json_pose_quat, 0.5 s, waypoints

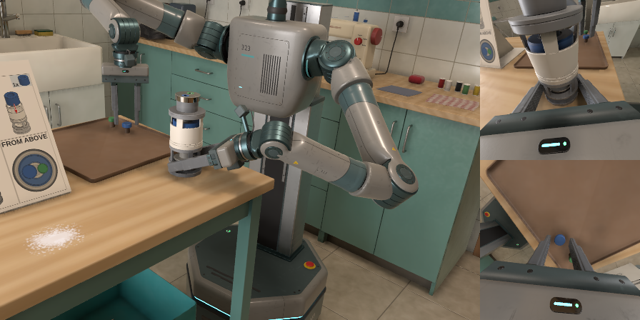R 481 -241 44, 0 0 -100, 72 -70 0, 48. L 572 52 26, 17 -90 -41, -98 -18 0, 83. Base. Camera 1387 708 473, -79 -47 -38, -54 84 8
{"right": {"position": [0.481, -0.241, 0.044], "rotation": [0.000, -0.922, -0.388, 0.001], "gripper": 0.048}, "left": {"position": [0.572, 0.052, 0.026], "rotation": [0.348, 0.645, -0.537, 0.418], "gripper": 0.083}, "base": [0.000, 0.000, 0.000]}

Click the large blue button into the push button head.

{"right": {"position": [0.481, -0.240, 0.036], "rotation": [-0.003, -0.921, -0.388, -0.001], "gripper": 0.008}, "left": {"gripper": 0.073}}
